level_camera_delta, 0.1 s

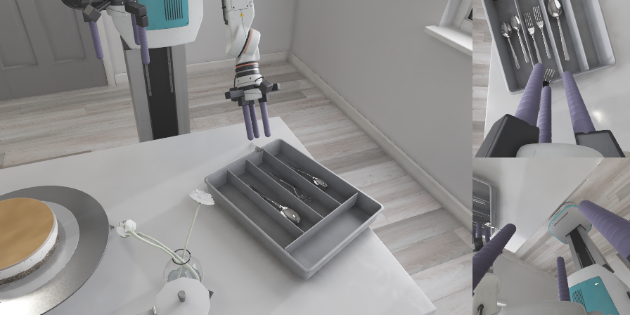R -252 387 852, 0 100 0, -94 0 -35, 116. L 78 589 798, 20 81 -55, -80 -19 -57, 37. Camera 704, 2 64 76, 100 -3 0

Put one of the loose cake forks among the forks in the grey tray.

R500500500500500500500 L504514490
